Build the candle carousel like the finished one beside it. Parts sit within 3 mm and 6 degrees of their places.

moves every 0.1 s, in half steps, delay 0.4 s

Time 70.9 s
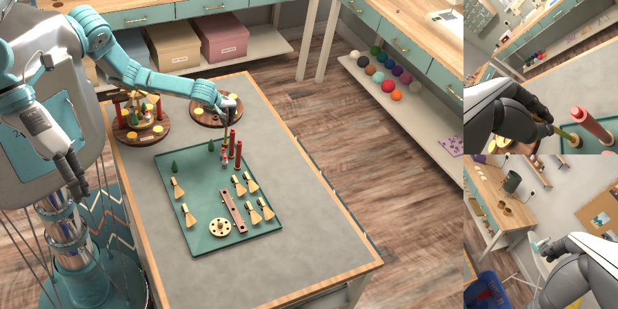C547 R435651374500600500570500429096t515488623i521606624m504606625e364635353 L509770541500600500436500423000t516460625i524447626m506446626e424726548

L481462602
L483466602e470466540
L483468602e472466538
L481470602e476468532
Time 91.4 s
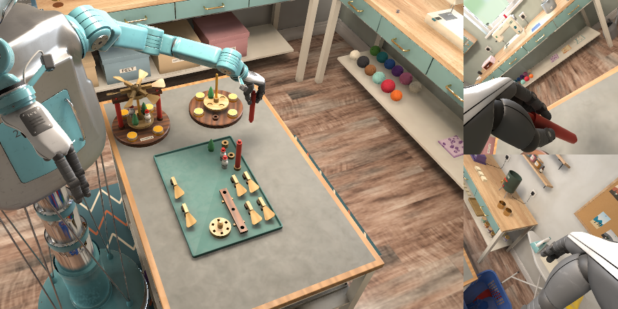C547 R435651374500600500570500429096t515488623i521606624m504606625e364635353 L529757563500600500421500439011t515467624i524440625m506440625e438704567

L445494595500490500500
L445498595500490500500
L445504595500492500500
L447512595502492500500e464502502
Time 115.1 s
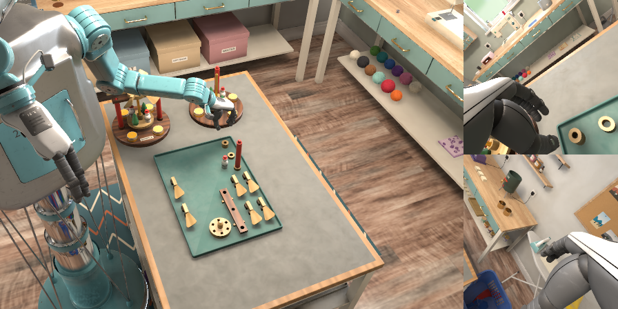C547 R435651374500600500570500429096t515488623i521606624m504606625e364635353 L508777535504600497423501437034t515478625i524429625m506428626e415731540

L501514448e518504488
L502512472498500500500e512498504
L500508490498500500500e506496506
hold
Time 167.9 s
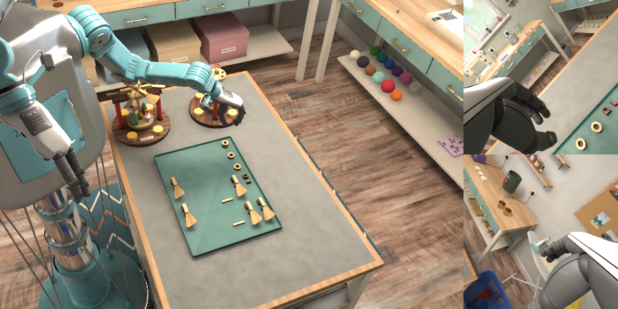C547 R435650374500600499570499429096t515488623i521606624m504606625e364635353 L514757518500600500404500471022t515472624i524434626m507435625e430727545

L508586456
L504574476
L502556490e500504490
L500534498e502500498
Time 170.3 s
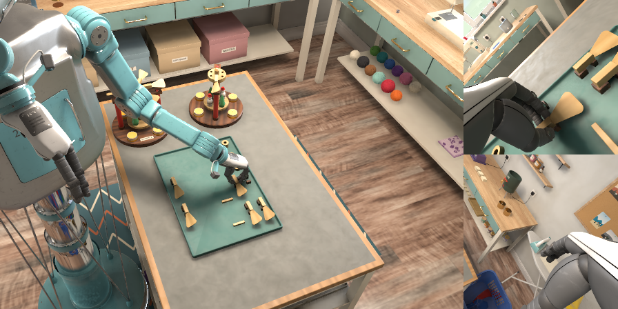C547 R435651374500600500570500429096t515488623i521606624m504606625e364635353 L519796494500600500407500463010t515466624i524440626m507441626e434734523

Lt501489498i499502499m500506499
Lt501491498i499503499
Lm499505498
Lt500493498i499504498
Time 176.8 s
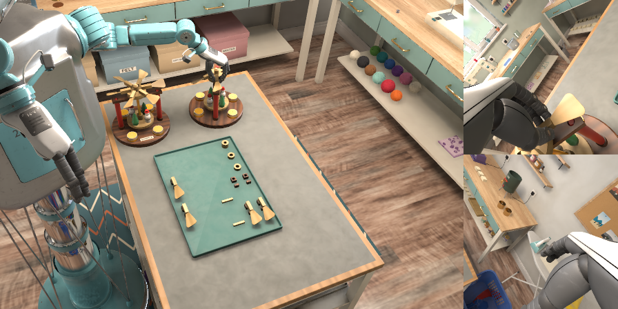C547 R435651374500600500570500429096t515488623i521606624m504606625e364635353 L500755583503600504400503499008t515465624i524442626m506442625e404706569

hold
hold
Lt499497499i500502499m500503499
Lt499500500i500501500m500501500
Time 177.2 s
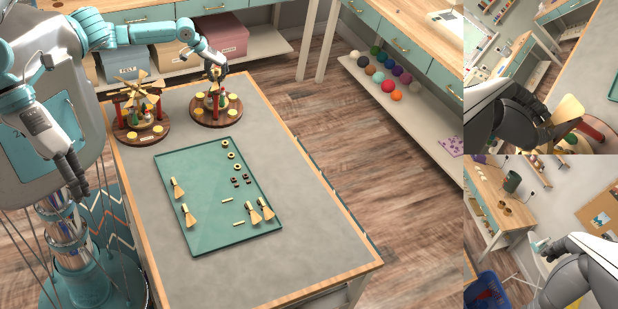C547 R435650374500600500570500429096t515488623i521606624m504606625e364635353 L499755583503600505400503504008t515465624i524442626m506442625e404707569

Lt500501500i500499500m500499500
Lt500501500i500498500m500498500
Lt500502500i500497500m500497500
Lt500503500i500496500m500497500
Li500495500m500497500
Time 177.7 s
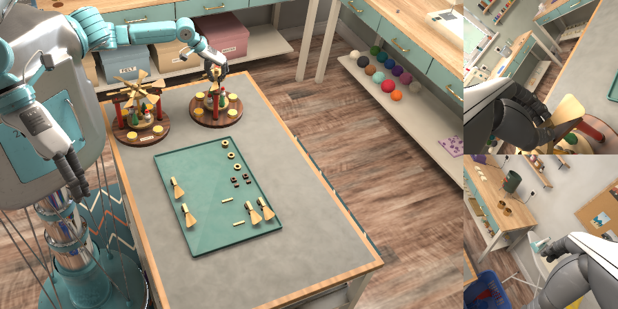C547 R435651374500600500570500429096t515488623i521606624m504606625e364635353 L499755583503600505400503504010t515467625i524442626m506442626e404707569

Li500497500
hold
Lt501500500
L500488498
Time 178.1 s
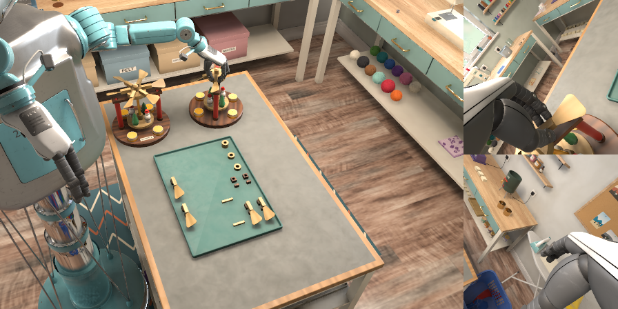C547 R435651374500600500570500429096t515488623i521606624m504606625e364635353 L499755583503600505400503504015t514469625i524439626m506439625e404707569

L500468498
L500448488e500494504
L502436472e504506496
L503442450500498500500t500502500i500498500m500497500e506510492
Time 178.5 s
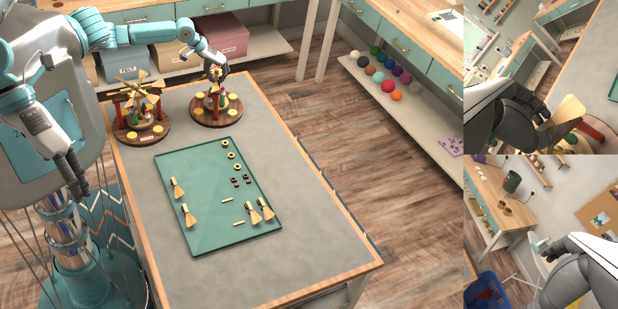C547 R435651374500600500570500429096t515488623i521606624m504606625e364635353 L499754583503600505400503503018t515470625i524437626m506437625e404706570

L505460428500496500500e506512492
L505486410498494502500m500498500
L507508396498490502500
L509522390498488500500
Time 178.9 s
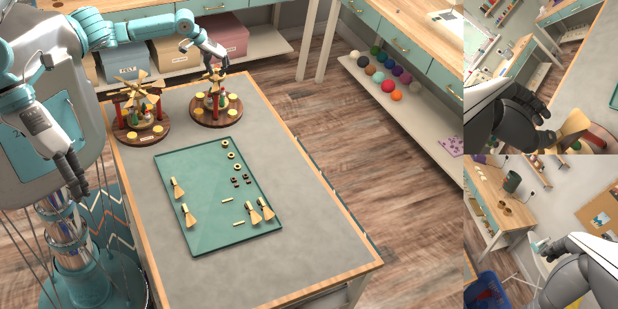C547 R435650374500600500570500429096t515488623i521606624m504606625e364635353 L500742577503600505400503503019t515470625i524436626m506437625e404707569

L509532390498488500500
L505540392498488500500
L503542394498488500500
L497544394498488500500
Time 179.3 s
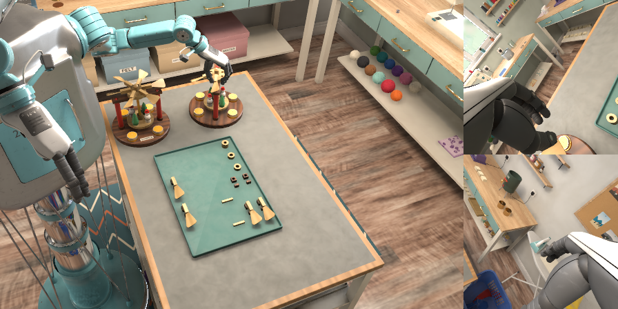C547 R435651374500600500570500429096t515488623i521606624m504606625e364635353 L501742557502600504400503496022t515472625i524435626m506435625e406712565

L491544394498488502500
L485542396498490502500
L481542396498490500500
L473542396498488500500
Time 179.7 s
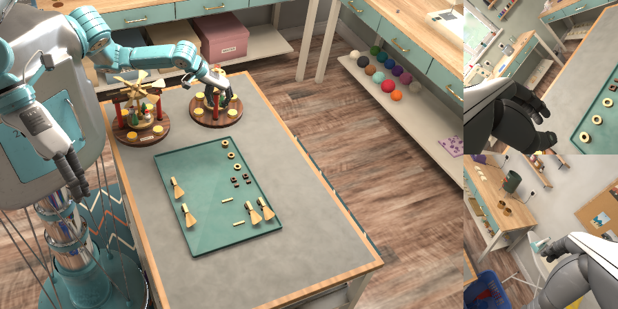C547 R435650374500600500570500429096t515488623i521606624m504606625e364635353 L501751534502600503401502487022t515472625i524435626m506435625e411722555

L467540396498488500500e493528438
L463540398498488502500e502518456
L461540402498488502500e510512468
L461542402498488500500e516512468
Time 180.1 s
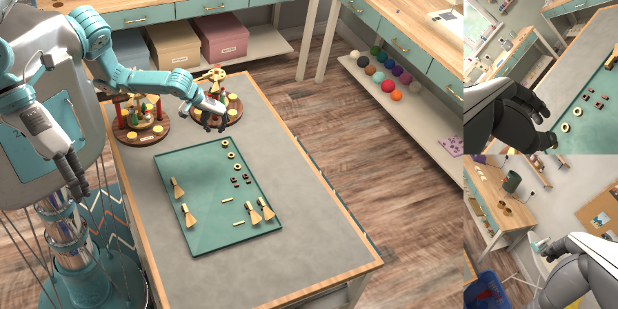C547 R435651374500600500570500429096t515488623i521606624m504606625e364635353 L496761509501600502402502478022t515472625i524435626m506435625e411731541

L461542400498488500500e526510468
L459544400498488502500e528512462
L459544402498490502500e532510458
L463546408498492502500e534508458
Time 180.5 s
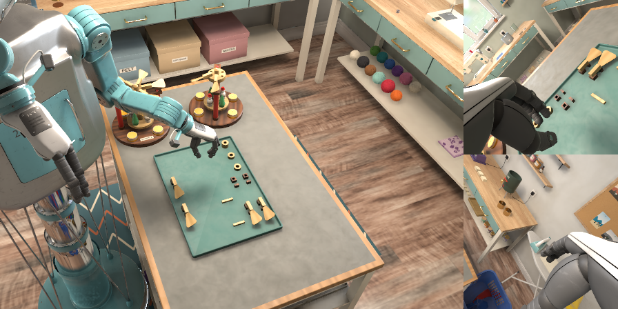C547 R435651374500600500570500429096t515488623i521606624m504606625e364635353 L489768491501600501405501470022t515472625i524435626m506435625e412734533

L469544420e528506460
L475540440498498500500e524504470
L484532462e516502482
L492522482e508500490
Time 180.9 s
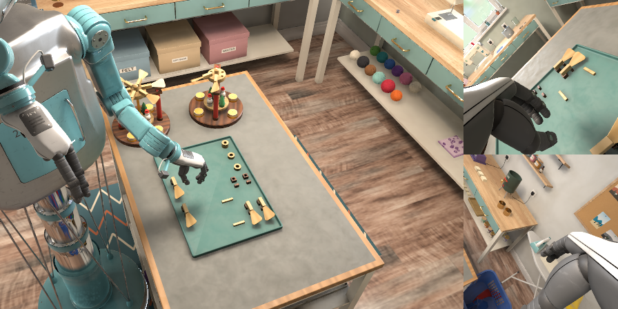C547 R435650374500600500570500429096t515488623i521606624m504606625e364635353 L481778471500600501407501463022t515472625i524435626m506435625e419736524

hold
hold
L500500500
hold
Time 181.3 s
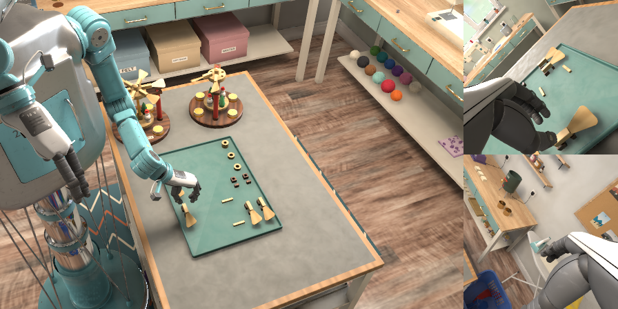C547 R435651374500600500570500429096t515488623i521606624m504606625e364635353 L478785462500600500407501462022t515472625i524435626m506435625e422737519

L500502500
L500516502
L500532502
L500542502
L500544500t500497500i500503500m500503500
L500536498t500495499i500502499m500502499e508500498
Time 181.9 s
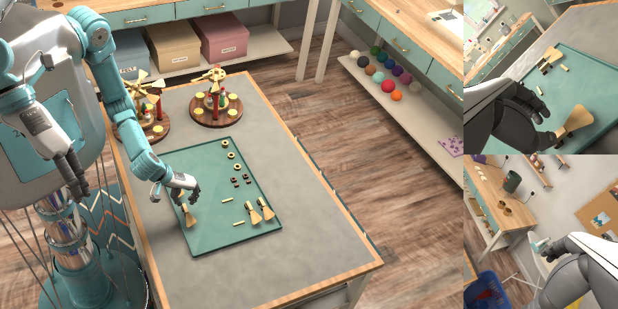C547 R435651374500600500570500429096t515488623i521606624m504606625e364635353 L478786462500600500407500462022t515472625i524435626m506435625e422737519

L500524498t500497500i500503500m500502500e514498502
L500512500t500497499m500501499e510498502
Lt501494498i499503499m500503499
L500500500t500501500i500501500m500501500
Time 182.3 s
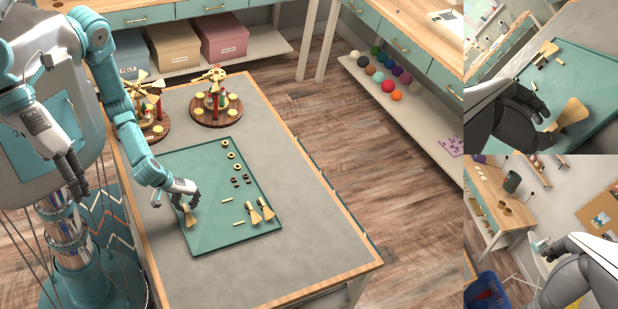C547 R435651374500600500570500429096t515488623i521606624m504606625e364635353 L477794462500600500407500462020t515471625i524436626m506436625e422737518

Lt500502501i500499500
Lm500499501
Lt500497500i500502500m500501500
Lt500496500i500505500m500504500
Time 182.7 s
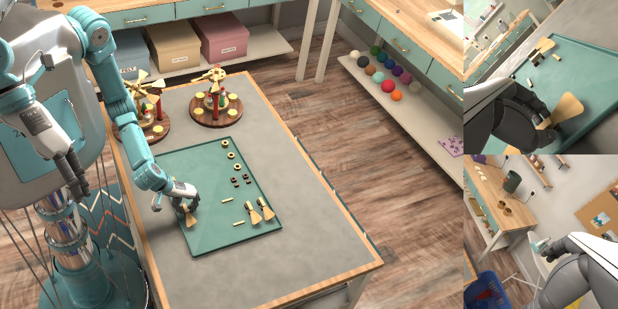C547 R435651374500600500570500429096t515488623i521606624m504606625e364635353 L477796462500600500407500462011t516465623i523439625m506439624e423736518

Lt500495500m500505500
Lt500496500i500505500m500504500
Lt500499500i500501500m500500499
Lt500495498i499502499m500501499
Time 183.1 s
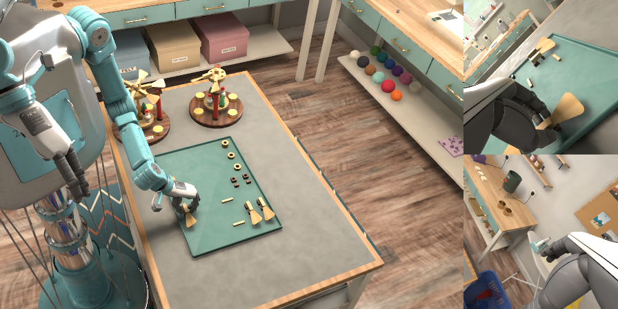C547 R435651374500600500570500429096t515488623i521606624m504606625e364635353 L478796462500600500407500462012t515466624i524440625m506439625e424736518

Lt501492497i499503498m500503498
hold
Lt501492498i499504499m500504499
hold
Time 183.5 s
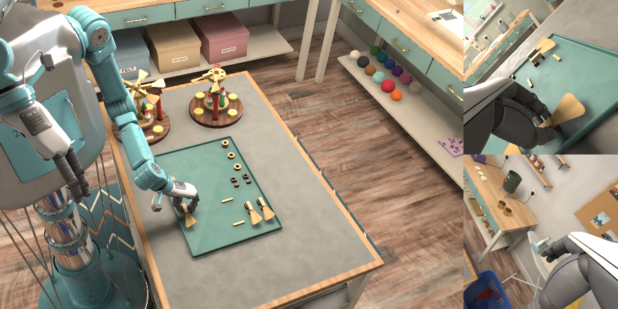C547 R435651374500600500570500429096t515488623i521606624m504606625e364635353 L478796462500600500407500462010t515466625i524442626m506440625e423736518

hold
L500498500i500505499
L500490500
L500478500
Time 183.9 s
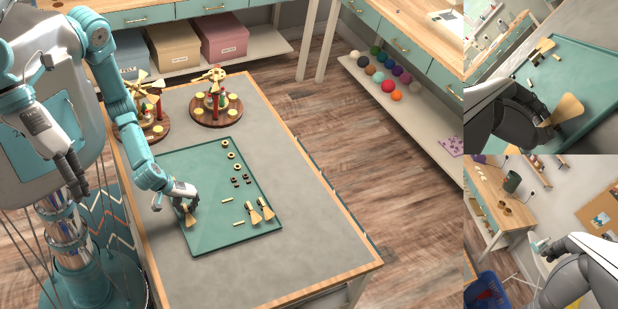C547 R435651374500600500570500429096t515488623i521606624m504606625e364635353 L478796462500600500407500462008t515464624i523441625m507441625e423736518

L502460508
L504444520
L510434540500498500500
L517432564500496500500
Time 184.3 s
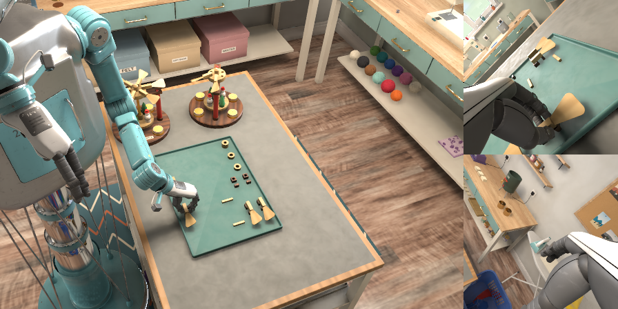C547 R435651374500600500570500429096t515488623i521606624m504606625e364635353 L478795462500600500407500462008t515464624i524442626m507441625e423736519

L521436582500492500500e511482566
L523444592502488502500
L525450596502486502500
L525454598500484500500
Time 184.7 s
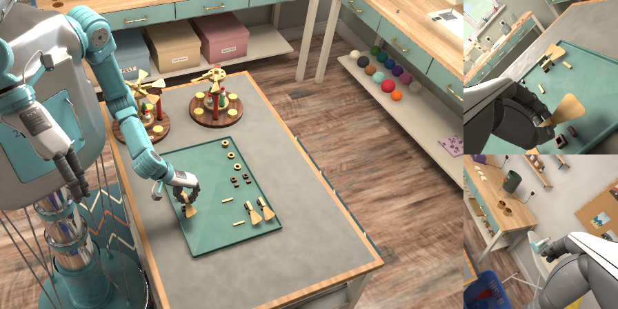C547 R435651374500600500570500429096t515488623i521606624m504606625e364635353 L479783467500600499408500462008t515465624i524442626m507441625e424735526

L525458600500482500500
L525460602502482500500e497468560
L525462602502482500500e497466558
L527462602502482500500
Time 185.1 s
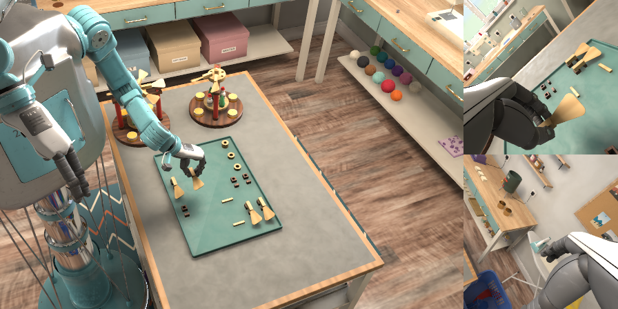C547 R435651374500600500570500429096t515488623i521606624m504606625e364635353 L484771487500600500411500454008t515465624i524442626m507441625e424730540

L527464602500482500500
L525464602500482500500
L525464602502482500500
L525464602502482500500e490472534
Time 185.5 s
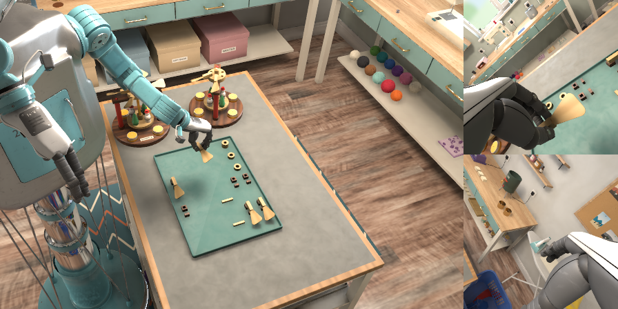C547 R435651374500600500570500429096t515488623i521606624m504606625e364635353 L489763508500600500418500443008t515465624i524442626m507441625e423723552

L527464602502482500500e492472532
L527462602502484498500e494474528
L525462602502482498500e498478522
L525464602500482500500e502480518
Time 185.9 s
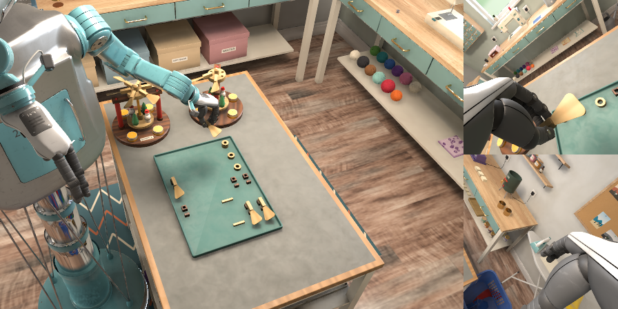C547 R435651374500600500570500429096t515488623i521606624m504606625e364635353 L494755529500600499426499433008t515465624i524442626m507441625e420718560

L527468602500482500500e508480516
L527470604502482500500e512480516
L525474604502484500500e514482516
L525480604502484500500e516480514
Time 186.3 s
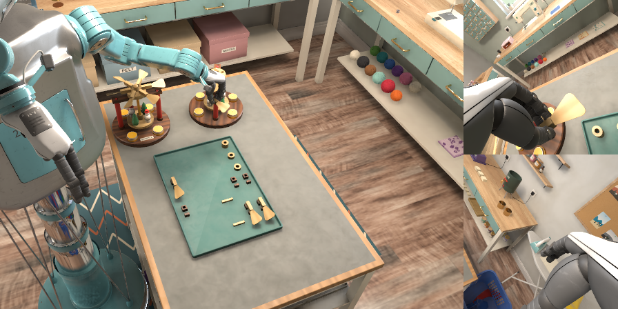C547 R435650374500600500570500429096t515488623i521606624m504606625e364635353 L500746553500600499436499423008t515465624i524442626m507441625e419713565

L525492598502488498500e514482512
L521508584502492498500
L515524560
L508530532
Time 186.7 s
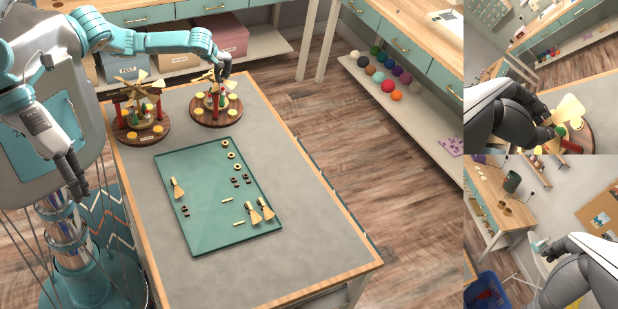C547 R435651374500600500570500429096t515488623i521606624m504606625e364635353 L505741572500600499445499417008t515465624i524442626m507441625e422709568

L504524512
hold
L500504500500500500500
hold
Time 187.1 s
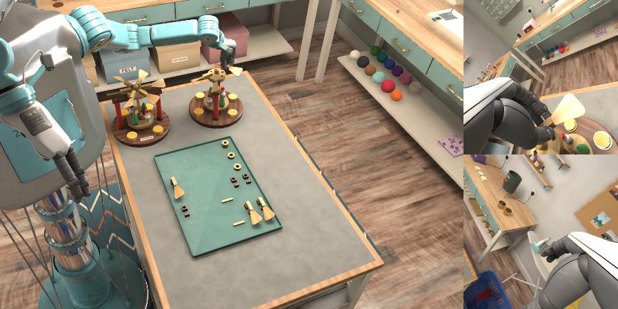C547 R435651374500600500570500429096t515488623i521606624m504606625e364635353 L509744588500600500449500414008t515465624i524442626m507441625e424707569

hold
L496512496504500496500
L492524492508500490500
L492530494t502492498
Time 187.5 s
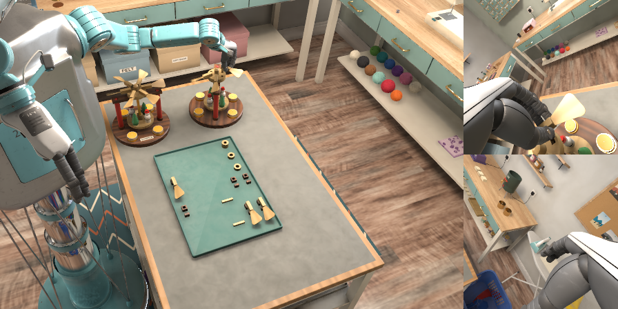C547 R435651374500600500570500429096t515488623i521606624m504606625e364635353 L509746589500600500449500414008t515465624i524442626m507441625e424708568

L496530498504500494500
L502528500
L502524500
hold
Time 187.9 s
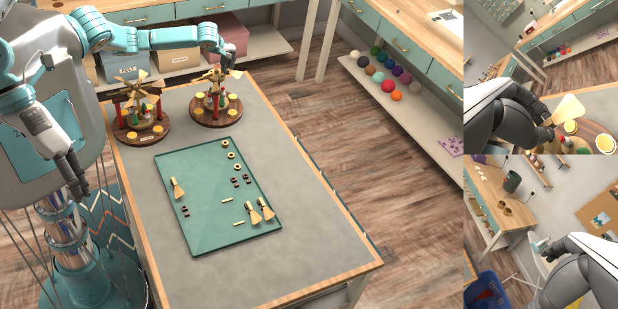C547 R435651374500600500570500429096t515488623i521606624m504606625e364635353 L508750588504600503449505414008t516465624i524442626m507441625e420710567

L500504500
hold
hold
L500500500
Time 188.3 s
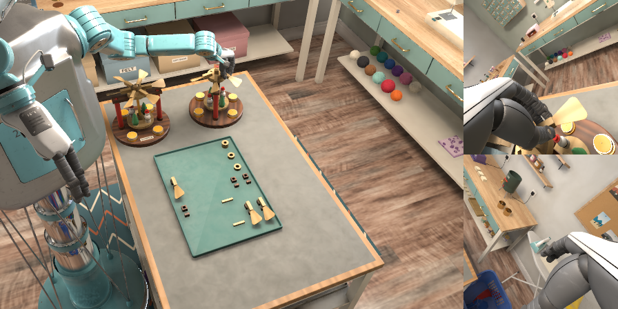C547 R435651374500600500570500429096t515488623i521606624m504606625e364635353 L509754588506600504449507414008t516465625i524442626m507441625e420712565

L500494500
L498478500
L498468498e500486512
L498478498
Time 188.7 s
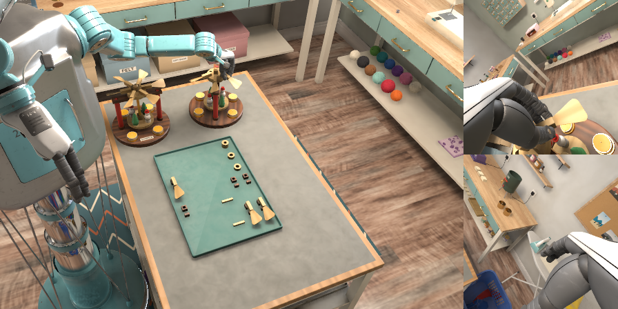C547 R435651374500600500570500429096t515488623i521606624m504606625e364635353 L509754588506600504449507414008t516465625i524442626m507441625e420712565

L500492500
hold
hold
L500486500
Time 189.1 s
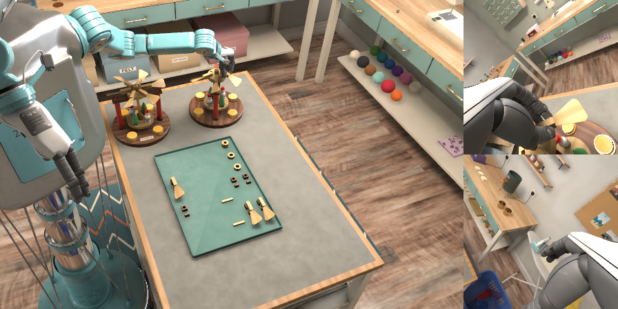C547 R435651374500600500570500429096t515488623i521606624m504606625e364635353 L508750588506600504449507414008t516465625i524442626m507441625e419710567

L500472500
L498468502496500492500
L496476504492500484500
L494492504490500476500
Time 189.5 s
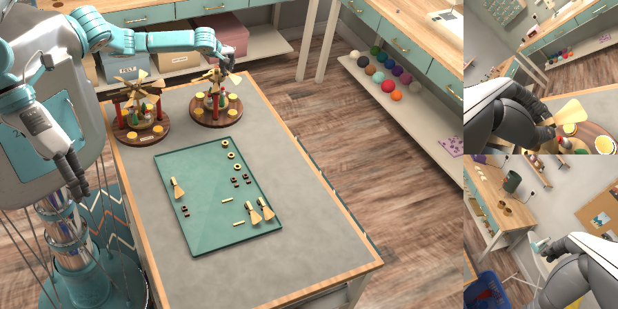C547 R435651374500600500570500429096t515488623i521606624m504606625e364635353 L509750588506600504449507414008t516465625i524442626m507441625e420710567

L496502502488500474500t500493498i499505498
L496512502488498474500
L498514502490498478500
L498510502494500486500
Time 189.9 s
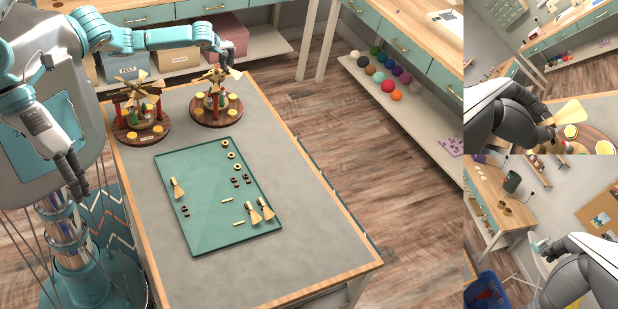C547 R435651374500600500570500429096t515488623i521606624m504606625e364635353 L508744588516599500450508414008t516465625i524442626m507441625e416711566

hold
hold
hold
L500516498500498500500
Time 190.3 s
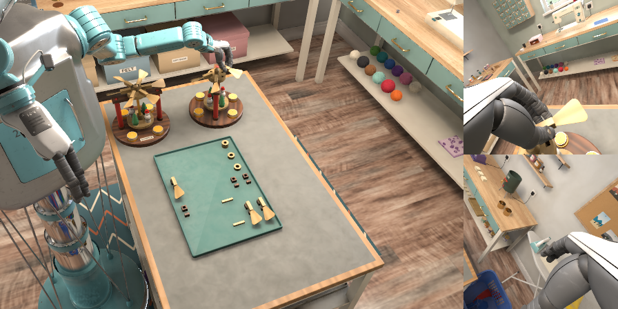C547 R435651374500600500570500429096t515488623i521606624m504606625e364635353 L508746588530595493452509413008t516465625i524442625m507441625e409715562

L500530496498498500500
L500536498
L500530500
L500524500e498502498
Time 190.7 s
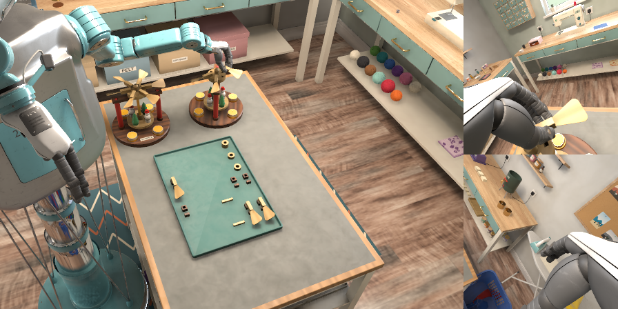C547 R435651374500600500570500429096t515488623i521606624m504606625e364635353 L508746588531595493452509413008t516465625i524442625m507441625e409716562

L500520500
L500512502
hold
hold
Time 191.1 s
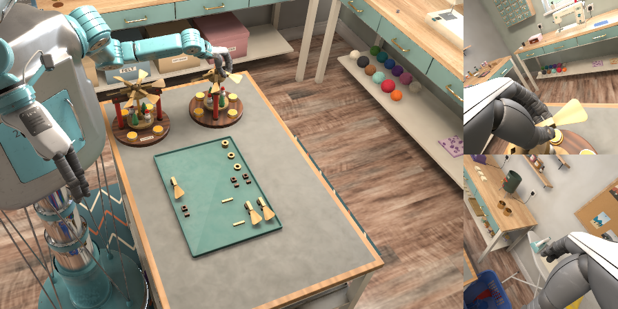C547 R435651374500600500570500429096t515488623i521606624m504606625e364635353 L508753588531595492452508412008t516465625i524442625m507441625e409718560

L496500498498514502500
L494500494498528502500
L492500494498536502500
L492502494498538502500
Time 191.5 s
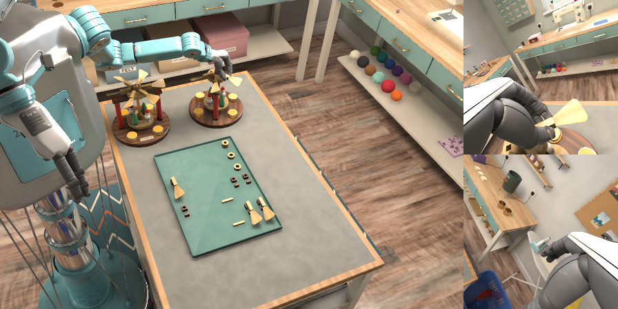C547 R435651374500600500570500429096t515488623i521606624m504606625e364635353 L508755588531595492452508413008t516465625i524442625m507441625e409718560

L490502494498538502500
L490500492498536502500
L490500494498536504500e492464526
L490502496500536504500e498476516
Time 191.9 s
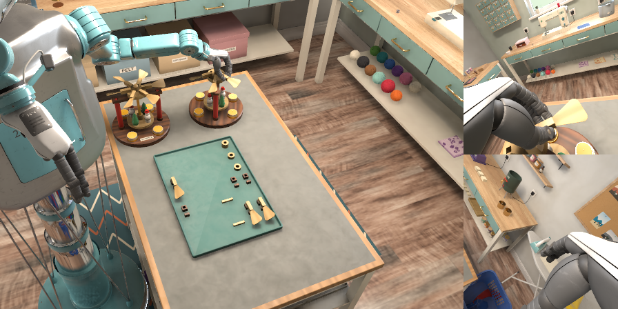C547 R435651374500600500570500429096t515488623i521606624m504606625e364635353 L507755587527595485436506424008t516465625i524442625m507441625e405712565

L490502498500536502500e502486510
L490500496500536502500e504494504
L490500496500538504500e508500502
L490502498500538504500e514504500
